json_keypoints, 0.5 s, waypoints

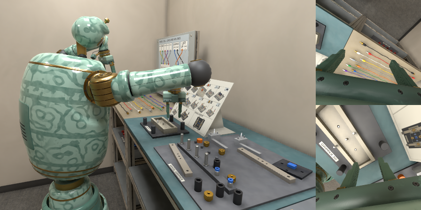R 480 -178 97, 1 1 -100, 77 -63 0, 47. L 378 298 273, 21 0 -98, 0 100 -1, 110. Base. Camera -214 -864 388, 63 74 -24, 76 -65 0
{"right": {"points": [478.8, -179.3, 217.4, 453.7, -157.1, 97.4, 505.7, -199.8, 97.5]}, "left": {"points": [353.5, 298.9, 390.5, 378.0, 363.4, 272.8, 378.7, 233.4, 273.5]}, "base": [0.0, 0.0, 0.000]}

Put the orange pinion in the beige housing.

{"right": {"points": [478.7, -312.0, 197.4, 470.4, -285.4, 77.5, 488.0, -338.3, 77.4]}, "left": {"points": [353.6, 298.9, 390.5, 378.2, 363.5, 272.9, 378.8, 233.5, 273.4]}}
